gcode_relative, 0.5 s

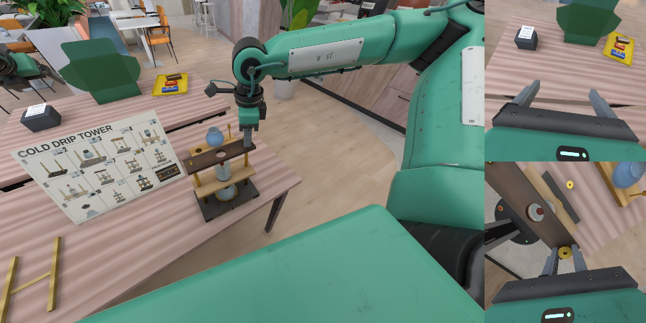R 468 -159 1032, 0 0 -100, 95 -31 0, 27. L 836 416 1123, 72 12 -69, 16 -99 -1, 101. Base. Camera 128 -25 1362, 61 -21 -77, -33 -94 0

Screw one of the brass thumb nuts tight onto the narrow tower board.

T1 G91 G1 X-0.5 Y0.1 Z0.0 A0.2 B-0.4 C-58.8 S21.9
